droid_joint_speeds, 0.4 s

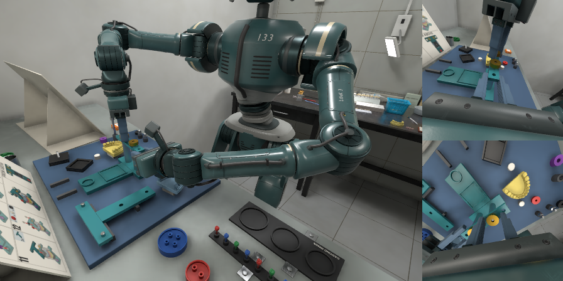R joints 99 45 -103 105 -86 82 -90, 453 -192 971, 0 0 -100, -53 -85 0, 35. L joints 61 23 -81 78 140 -42 96, 465 -104 945, -13 -96 -26, -99 13 0, 22. Torso joints 412. Base. Camera 759 342 1249, -72 -52 -46, -60 80 3

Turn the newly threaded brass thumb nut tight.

[0.02, 0.00, -0.02, 0.00, 0.01, -0.01, 0.03, 1.00, 0.00, 0.00, 0.00, 0.00, 0.00, 0.00, 0.00, 1.00, 0.000, 0.000, 0.000, 0.000]
